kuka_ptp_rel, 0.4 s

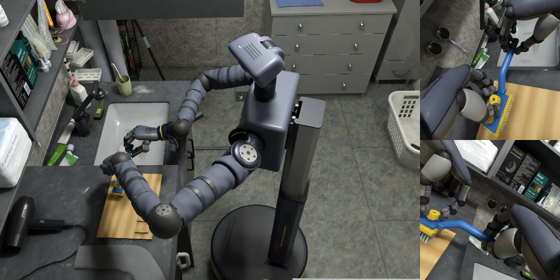R joints 62 9 -86 107 -12 -75 87, 535 146 1096, 57 32 -76, 75 18 64, 11, tips 15 34 125, 21 59 125, 5 59 125, -13 58 122, -28 56 110. L joints 117 67 -125 113 88 -41 14, 522 266 1093, 0 0 -100, -84 54 0, 22, tips 15 -28 124, 23 -66 126, 6 -65 125, -10 -40 66, -22 -39 59. Torso joints 798. Base. Camera -105 979 2323, 22 -60 -77, -95 -30 -3

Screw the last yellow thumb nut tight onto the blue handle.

R: PTP_REL {A1 -0.17, A2 0.10, A3 -0.12, A4 -0.06, A5 -0.24, A6 0.15, A7 0.16}
R: GRIP(0.0)
L: PTP_REL {A1 -15.75, A2 -2.65, A3 18.65, A4 7.07, A5 -27.40, A6 -24.77, A7 50.75}
SET_torso({t1 1.8})
